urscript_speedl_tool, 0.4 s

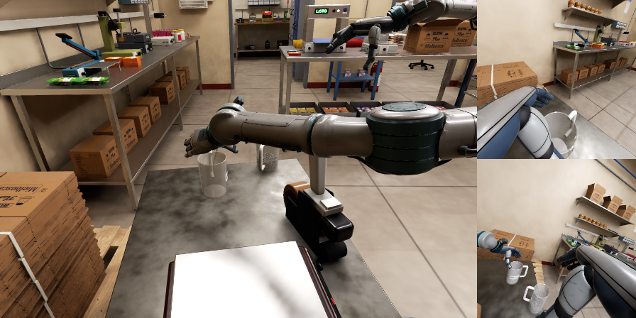R 301 134 828, -46 87 -16, -81 -34 47, 93, tips 15 -10 122, 21 103 119, 4 105 123, -13 105 119, -28 101 98. L -83 368 747, 20 76 61, 95 0 -31, 93, tips 15 19 117, 21 -114 113, 4 -115 117, -13 -116 113, -28 -110 92. Camera 1265, -1 48 88, 100 2 0

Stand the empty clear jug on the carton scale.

speedl(in_tool([0.000, 0.000, 0.000, 0.00, 0.00, 0.00]), a=5) # right
rq_move(0) # right
set_thumb([0.000, 0.000, 0.000]) # right
set_index([0.000, 0.000, 0.000]) # right
set_middle([0.000, 0.000, 0.000]) # right
set_ring([0.000, 0.000, 0.000]) # right
set_little([0.000, 0.000, 0.000]) # right
speedl(in_tool([-0.064, 0.001, 0.078, 0.00, 0.00, 0.00]), a=5) # left
rq_move(0) # left
set_thumb([0.000, 0.000, 0.000]) # left
set_index([0.000, 0.000, 0.000]) # left
set_middle([0.000, 0.000, 0.000]) # left
set_ring([0.000, 0.000, 0.000]) # left
set_little([0.000, 0.000, 0.000]) # left
